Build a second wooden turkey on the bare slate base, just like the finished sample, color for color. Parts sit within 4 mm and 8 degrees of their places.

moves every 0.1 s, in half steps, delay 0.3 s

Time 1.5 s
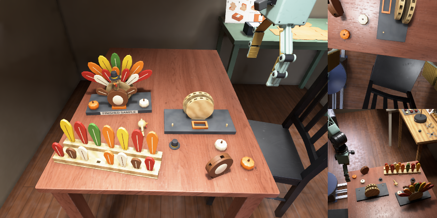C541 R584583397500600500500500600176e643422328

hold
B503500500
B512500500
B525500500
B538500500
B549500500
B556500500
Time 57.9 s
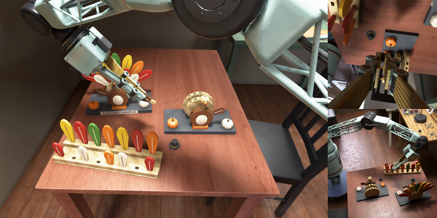C541 R484604387568573501499500600007e524511326

R582548519
R569540512
R553530506
R539522505
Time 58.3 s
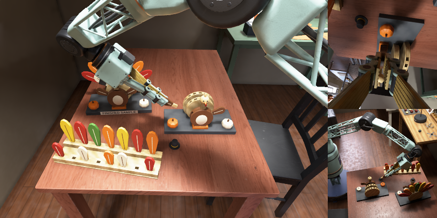C541 R503614394574567501498500600007e528510331

R520512502
hold
hold
R500500500
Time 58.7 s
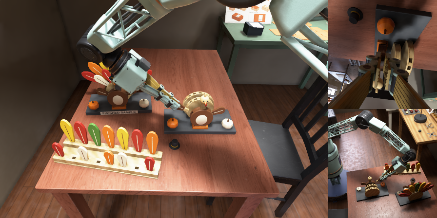C541 R513620395573568502498500600007e534504334

hold
hold
R498498499
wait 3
R510506498
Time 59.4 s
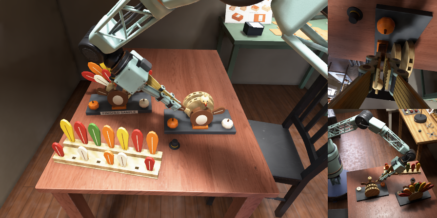C541 R513620395573568501498500600007e534503334

R518510497
R518512497500498500500
R513512498
R508510499
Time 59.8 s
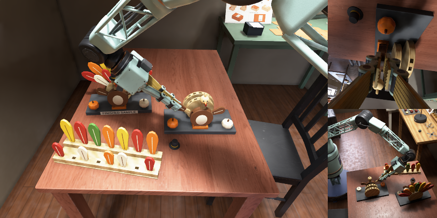C541 R514621395573568502498500600007e534503334

R509506502
R507506501
hold
hold
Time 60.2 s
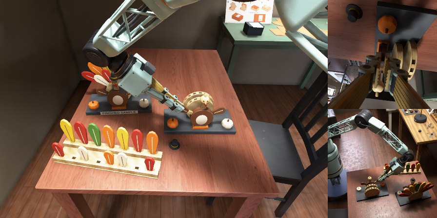C541 R517623394573568502497500600007e535502334

hold
hold
hold
hold
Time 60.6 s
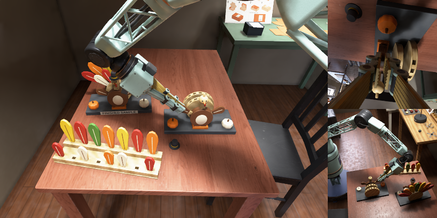C541 R518623395573568502497500600007e536501334

hold
hold
R508504499
R516508500
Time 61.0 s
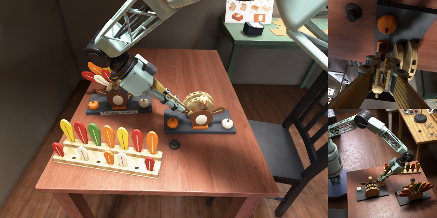C541 R517623394573568502497500600007e536501334

R518508500
R513508501
R507506501
R503504500500500500517
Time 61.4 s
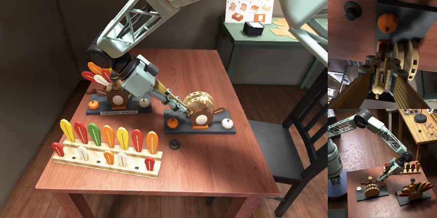C541 R520624394573568502497500600007e536501334

hold
hold
hold
R497496500
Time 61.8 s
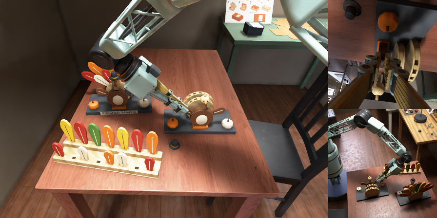C541 R521625394573568502497500600015e537500334

R476486500
R449474498
R421466490501502508500
R409462479501504520503
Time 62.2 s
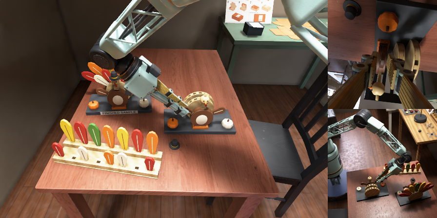C541 R520625394573568502497500600024e537500334

R404462467502504528500
R404468458502504534500
R403474452502504537500
R406476447503506540500
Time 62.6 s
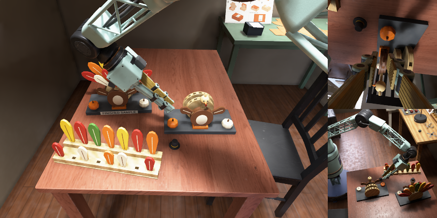C541 R504617392567574501499499600026e534501331

R410482445501506541500
R414484446500506543500
R416484445500506543500
R416486445501506544500
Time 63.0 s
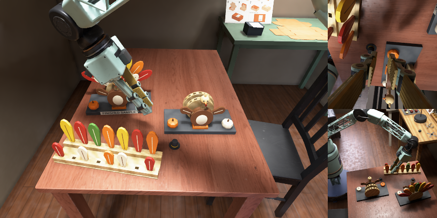C541 R485613382547588502502497600027e536492323

R414488443500506545500
R415492442500506545500
R412496439500506543500
R411502435500506543500
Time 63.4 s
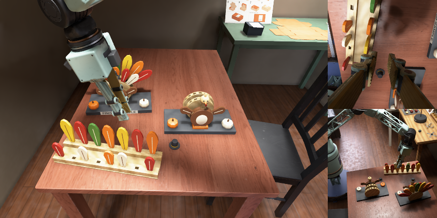C541 R467610370523597502507496600027e541481315

R412512436500504543500
R418522439501504538500
R435538453501504533500
R455550466499502526500
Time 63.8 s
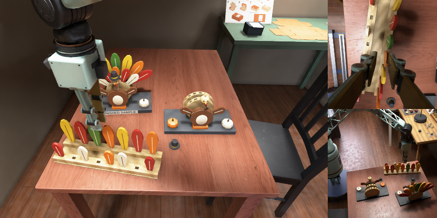C541 R449610358496600503512498599027e545472307

R478548483500500518500
R492538493
R498520499499500507500
hold
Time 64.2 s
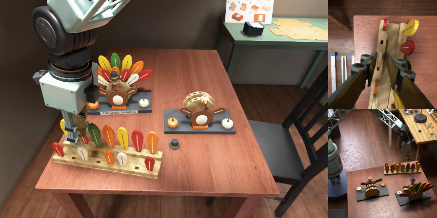C541 R437618349478597504514499599027e544470302

R500500500
hold
R501506498
R501522498
